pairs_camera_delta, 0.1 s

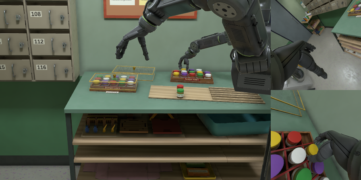R 332 -148 1962, -1 94 34, -53 -29 80, 47, tips 13 9 105, 20 68 105, 6 69 105, -8 34 54, -18 33 49. L -6 -118 1013, -1 94 34, 94 12 -31, 81, tips 13 10 103, 18 -89 104, 3 -90 105, -11 -90 102, -24 -88 86. Base. Camera 581, 1 -94 -34

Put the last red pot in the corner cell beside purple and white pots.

R: position x=-5 y=-12 z=-30 rotation rx=+0.4 ry=-4.7 rz=-1.6 grip=+1 thumb thumb_x=+0 thumb_y=+0 thumb_z=+0 index index_x=+0 index_y=-1 index_z=+0 middle middle_x=+0 middle_y=-1 middle_z=+0 ring ring_x=+0 ring_y=+0 ring_z=+1 little little_x=+0 little_y=+0 little_z=+1 | L: position x=+0 y=+0 z=+0
